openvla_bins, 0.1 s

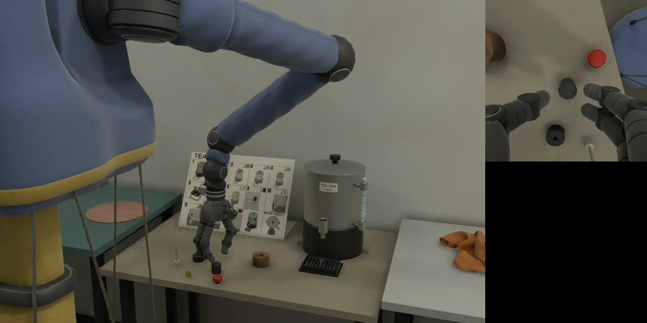R -82 282 1707, 0 97 25, -71 18 -68, 43, tips 0 -34 177, 15 33 178, -15 32 178. Base. Camera 779, -1 -97 -26

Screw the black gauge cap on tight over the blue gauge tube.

128 130 129 128 128 128 63 128 132 128 128 123 128 128 124 128 128 128 128
